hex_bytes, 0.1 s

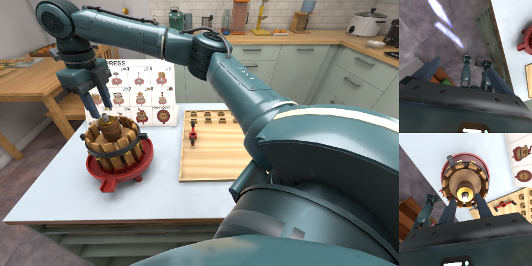R -273 259 401, -1 100 0, 22 0 97, 44. L -438 170 -9, 0 100 0, 65 0 76, 110. Base. Head -50 41. Camera 511, 0 66 75, 100 0 0

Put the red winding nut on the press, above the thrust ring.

7B3849815800804741999800800800800800800000800800800800800
